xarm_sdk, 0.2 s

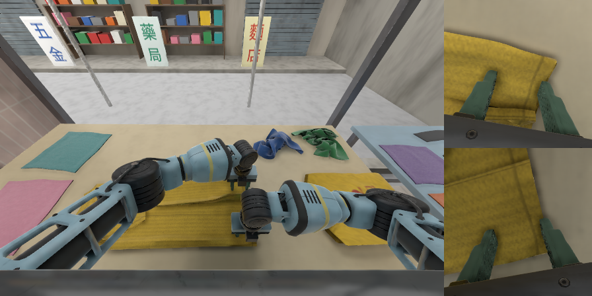R 312 -84 817, 0 -1 -100, 0 -100 1, 52. L 489 -75 817, -2 -1 -100, 0 -100 1, 50. Base. Head 0 45. Camera 153 0 1390, 71 0 -71, 0 -100 0
right.set_servo_cartesian([312.0, -83.9, 816.9, 179.7, 0.0, -0.1])
right.set_gripper_position(398)
left.set_servo_cartesian([489.3, -74.6, 817.0, 179.5, 1.0, -0.1])
left.set_gripper_position(387)
base.move(0.0, 0.0, 0.0)
head.move(0.0, 45.0)

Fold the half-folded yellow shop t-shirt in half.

right.set_servo_cartesian([312.0, -83.9, 814.9, 179.7, 0.0, -0.1])
right.set_gripper_position(321)
left.set_servo_cartesian([489.3, -74.7, 814.0, 179.5, 1.0, -0.1])
left.set_gripper_position(310)
base.move(0.1, 0.2, 0.0)
head.move(0.0, 45.1)
